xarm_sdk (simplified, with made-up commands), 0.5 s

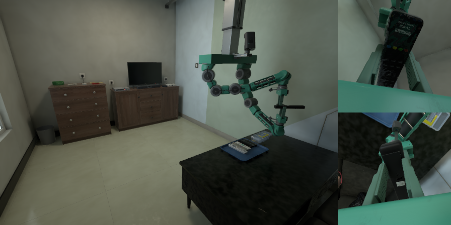R 447 197 936, 5 5 -100, -71 71 0, 30. L 469 220 925, 0 0 100, 71 -71 0, 43. Base. Camera 1189 -1225 1279, -86 41 -31, 43 90 0
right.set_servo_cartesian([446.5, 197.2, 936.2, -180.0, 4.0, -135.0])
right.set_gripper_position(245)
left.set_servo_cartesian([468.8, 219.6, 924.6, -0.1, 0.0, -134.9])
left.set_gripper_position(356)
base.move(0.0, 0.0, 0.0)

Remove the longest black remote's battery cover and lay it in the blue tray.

right.set_servo_cartesian([449.6, 113.7, 945.0, -179.9, 2.7, -140.0])
right.set_gripper_position(198)
left.set_servo_cartesian([468.8, 219.7, 924.5, -0.1, 0.0, -134.9])
left.set_gripper_position(161)
